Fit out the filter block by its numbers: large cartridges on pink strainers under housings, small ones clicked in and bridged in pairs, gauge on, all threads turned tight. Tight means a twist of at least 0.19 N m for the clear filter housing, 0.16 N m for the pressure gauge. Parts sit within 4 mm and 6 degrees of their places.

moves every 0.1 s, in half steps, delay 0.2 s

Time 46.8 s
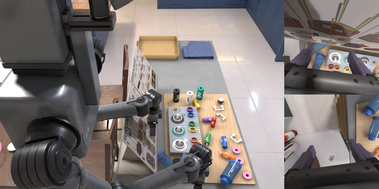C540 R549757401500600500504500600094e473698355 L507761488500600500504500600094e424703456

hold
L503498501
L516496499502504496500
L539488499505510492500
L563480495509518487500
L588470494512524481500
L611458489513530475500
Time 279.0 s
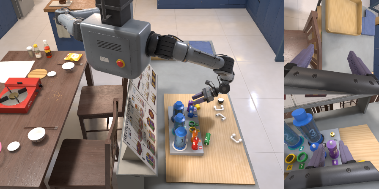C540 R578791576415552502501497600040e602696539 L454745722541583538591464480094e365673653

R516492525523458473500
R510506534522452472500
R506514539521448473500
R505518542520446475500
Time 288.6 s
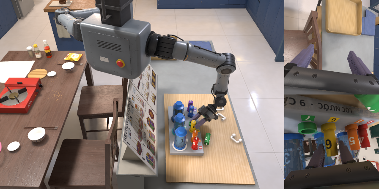C540 R571799529423550460546499411040e604692538 L454745722541583538591464480094e365673653

R531458509515486490504
R537480498525476484500
R543502489531468478500
R545520478532462475500e500474441
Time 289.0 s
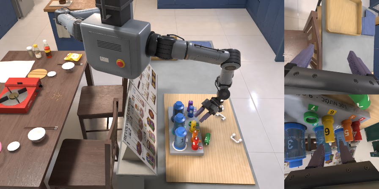C540 R578789531430558459553504415040e607683533 L454745722541583538591464480094e365673653

R545532474532458475500e496484441
R547538473531456474500
R546538476528456473500
R535542480523458473500
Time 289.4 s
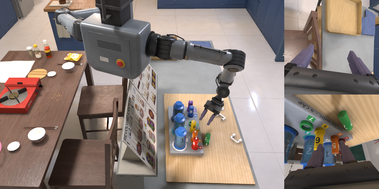C540 R588794527455579459577510437044e607676520 L454745722541583538591464480094e365673653

R521544484518462477500
R511542488513472483500
R505538492507482489500
R501524497
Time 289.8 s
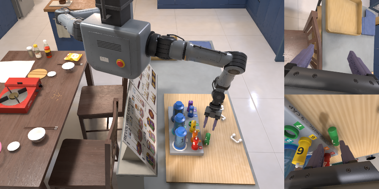C540 R594803523483591463593503464044e606675513 L454745722541583538591464480094e365673653

hold
hold
hold
R501526494502500499500e497514499
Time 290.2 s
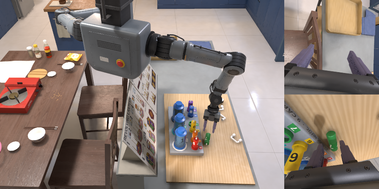C540 R595808522488592464595500469044e606677514 L454745722541583538591464480094e365673653

R501550487503500498500e495532508
R498556485
R497546492502502499460
R498528497502502499460
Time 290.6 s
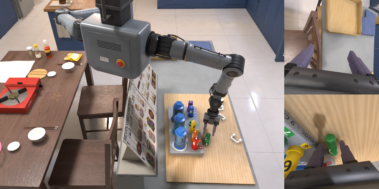C540 R595814520488593465595500469044e606680515 L454745722541583538591464480094e366673653

R499510498500500500460
hold
R500500500
R500500500500500500464
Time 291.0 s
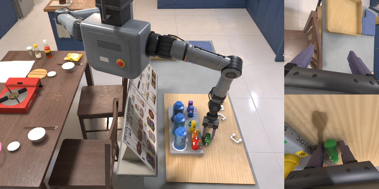C540 R595820519489593465595500468043e605684518 L454745722541583538591464480094e366673653

hold
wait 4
R500474500
R502446503500502500500
R518432517500508500500
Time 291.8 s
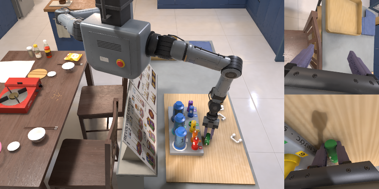C540 R595820519489593465595500468028e605684518 L454745722541583538591464480094e365673653

R534432535500516500500
R555452560498520501500
R567480576498522501500
R562510575498520501500
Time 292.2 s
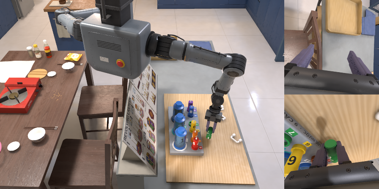C540 R598806523487593467593500462028e606676511 L454745722541583538591464480094e365673653

R547532555498518501500
R525544529500512500500
R511544510
R503528501
